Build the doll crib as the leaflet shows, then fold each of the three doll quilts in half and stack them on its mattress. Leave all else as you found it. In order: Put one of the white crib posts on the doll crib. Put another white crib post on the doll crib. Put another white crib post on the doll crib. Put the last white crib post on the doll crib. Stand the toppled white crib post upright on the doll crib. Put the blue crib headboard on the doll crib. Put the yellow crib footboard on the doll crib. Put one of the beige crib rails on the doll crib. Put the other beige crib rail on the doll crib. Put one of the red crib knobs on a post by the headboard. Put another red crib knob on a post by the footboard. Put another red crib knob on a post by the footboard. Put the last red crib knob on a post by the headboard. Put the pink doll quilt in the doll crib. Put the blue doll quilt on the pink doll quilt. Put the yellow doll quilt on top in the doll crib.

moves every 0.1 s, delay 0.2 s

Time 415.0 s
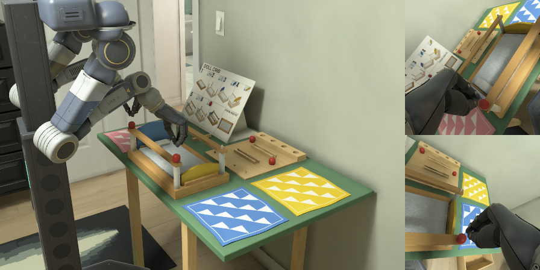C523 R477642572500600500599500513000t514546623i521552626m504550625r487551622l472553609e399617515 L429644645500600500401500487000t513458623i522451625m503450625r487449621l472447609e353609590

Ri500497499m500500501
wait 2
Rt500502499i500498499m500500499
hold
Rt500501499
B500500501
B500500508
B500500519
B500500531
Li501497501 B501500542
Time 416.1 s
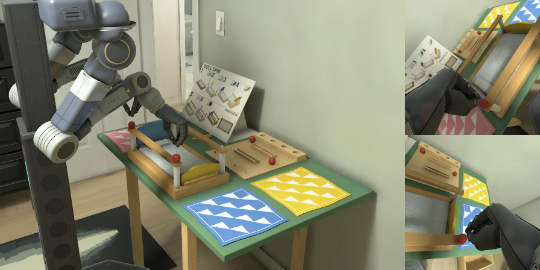C523 R477642572500600500599500514000t514544623i522552626m504550625r487551622l472553609e399617515 L429644646500600500401500486000t513458623i522451625m503450625r487449621l472447609e353609590

B501500552
L500500500 B501500560
Lt500498499i500499500 B501499566
B501499571
B501500574
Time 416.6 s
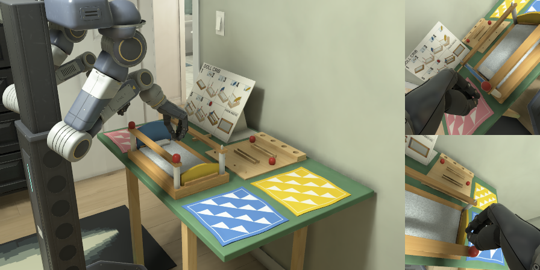C523 R476642586500600500595500531000t514544623i522552626m504550625r487551622l472553609e409617517 L416644650500600500405500470000t513458623i523449626m503450625r487449621l472447609e350609582

B501500575
Lt500497499 B501500574
B501500571
B501500566
B500500559
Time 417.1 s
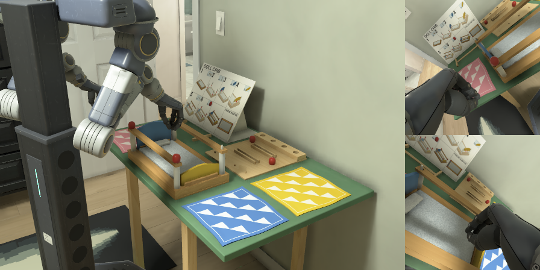C523 R469642608500600500582500557000t514544623i522552626m504550625r487551622l472553609e425617522 L393644652500600500417500444000t513458623i522451625m503450625r487449621l472447609e350609568

B500500551
Rm500499500 B501500541
B501499530
R500500500 B500500519
Li500498500
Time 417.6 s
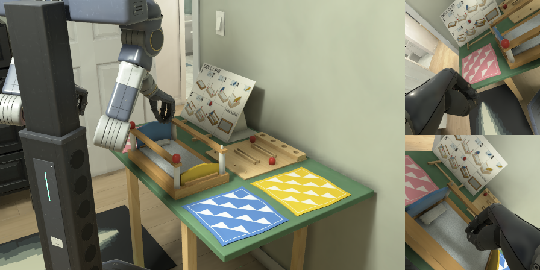C523 R460642622500600500568500573000t514544623i522552626m504550625r487551622l472553609e435617529 L376644649500600500431500427000t513458623i522451625m503450625r487449621l472447609e352609558

hold
hold
hold
hold
R507500500t500499500i500501500m500502500r500502500l500502500
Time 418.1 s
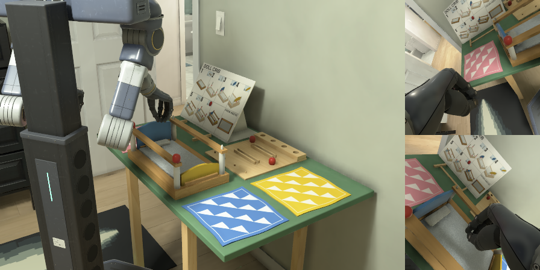C523 R458642624500600500566500575000t514543623i522552626m504549625r487551622l472553609e437617530 L374644648500600500434500425000t513458623i522451625m503450625r487449621l472447609e353609556

R514501500500501500500t500488501i501510502m500510501r500510501l499510501
R522502501500502500500t500477501i501523502m500523502r500521501l499520501
R529502501500502500500t500476501i500518500m500523501r501517500l501516500
R537503501500503500500i499514498r501509499l501510499
R542503501500503500500m500506499r500507499l501507499
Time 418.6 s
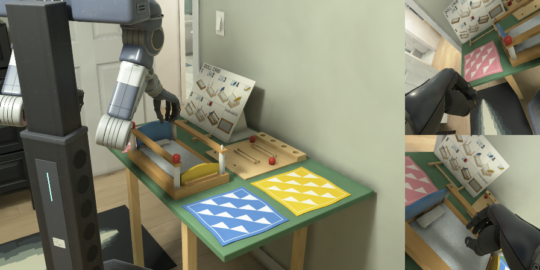C523 R466642625500600500567500574024t514528624i523568628m503566626r487566623l471568611e435617532 L374644648500600500434500425000t513458623i522451625m503450625r487449621l472447609e353609556

R544503501500503500500t500498500i499503499
R544503501500504500500
R544504501500504500500t501501500
R543504501500503500500i499499500l500501500
R543503500500503499500
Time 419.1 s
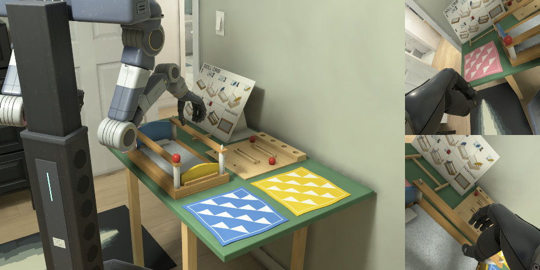C523 R489644625499600500572501570044t514517624i522576625m503575625r487575621l473577609e435623543 L374644648500600500434500425000t513458623i522451625m503450625r487449621l472447609e353609556

R544503500500503499500
R544503501500504500500
R543503501500504500500
R543503501500503499500
R543503501500503499500
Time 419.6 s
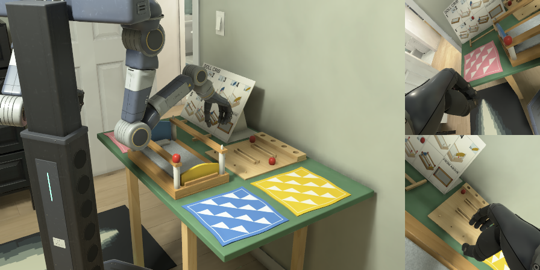C523 R514646626499600500576501565042t515518624i521575625m503575625r487576621l473578609e444630560 L374644648500600500434500425000t513458623i522451625m503450625r487449621l472447609e353609556

R543503500501503499500
R543503500501503500500
R543503501500504500500
R543503501500504499500
R543505501500504499500
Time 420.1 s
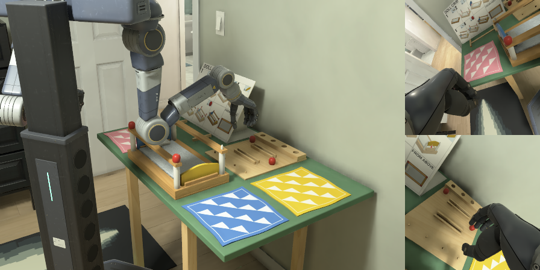C523 R538648626499600500580501560042t515518624i521575625m503575625r487576621l473578609e457632575 L374644648500600500434500425000t513458623i522451625m503450625r487449621l472447609e353609556

R541509500500503499500
R536518501500503499500
R530527502
R522534501500502499500
R514539501
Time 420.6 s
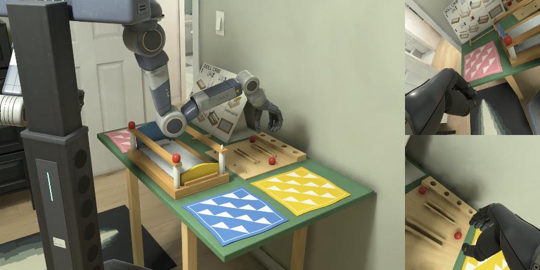C523 R561655627499600500583501555042t515518624i521575625m503576625r487576621l473578609e472629585 L374644648500600500434500425000t513458623i522451625m503450625r487449621l472447609e353609556

R509539501500501499500
R506536501
R503530500
R501523500
R499514500
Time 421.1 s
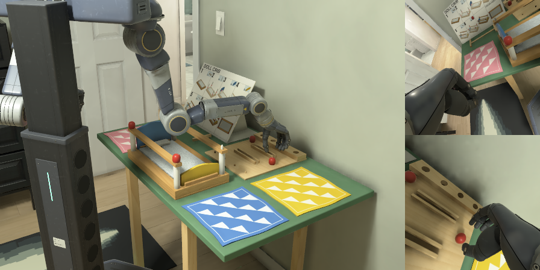C523 R569676628499600500584501554042t515518624i521575625m503576625r487576621l473578609e475628586 L374644648500600500434500425000t513458623i522451625m503450625r487449621l472447609e353609556

R498508500
hold
R499500499
hold
hold
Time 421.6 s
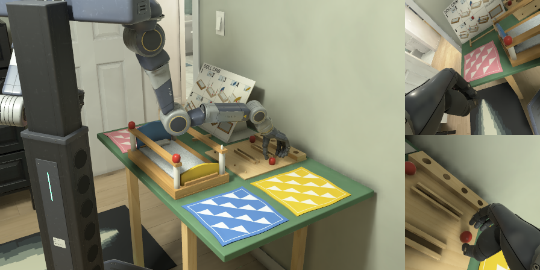C523 R569682628500600500584500554042t515518624i521575625m503576625r487576621l473578609e475628586 L374644648500600500434500425000t513458623i522451625m503450625r487449621l472447609e353609556

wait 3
R498498499
hold
hold
R499499500
hold
R499501500
R499505499
R499507499
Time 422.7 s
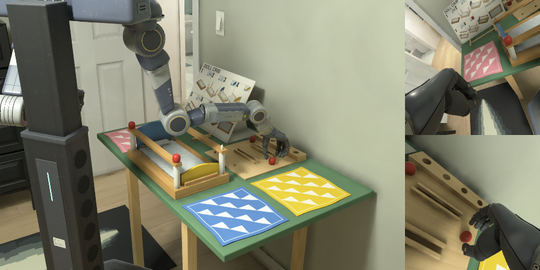C523 R569682628500600500584500554042t515518624i521575625m503576625r487576621l473578609e475628586 L374644648500600500434500425000t513458623i522451625m503450625r487449621l472447609e353609556

R500508499
R500508499
R499508499
R499506499
R499502499
